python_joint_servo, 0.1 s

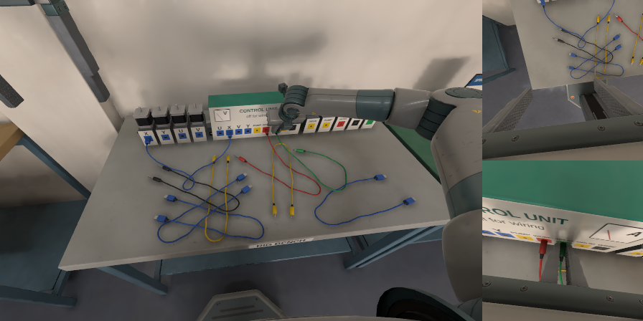R joints 84 41 -98 97 -125 64 67, 755 -235 51, 51 -1 -86, 0 -100 0, 12. L joints 141 48 -107 113 129 -98 62, 456 256 423, 0 0 -100, 0 -100 0, 128. Torso joints 729. Base. Camera 134 -9 591, 65 -8 -76, -12 -99 0
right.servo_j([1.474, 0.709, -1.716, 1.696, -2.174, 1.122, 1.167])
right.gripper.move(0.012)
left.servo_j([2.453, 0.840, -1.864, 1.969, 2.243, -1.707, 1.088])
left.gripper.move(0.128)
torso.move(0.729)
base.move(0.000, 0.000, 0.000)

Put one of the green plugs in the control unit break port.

right.servo_j([1.475, 0.713, -1.716, 1.703, -2.172, 1.126, 1.169])
right.gripper.move(0.027)
left.servo_j([2.454, 0.841, -1.864, 1.970, 2.243, -1.707, 1.089])
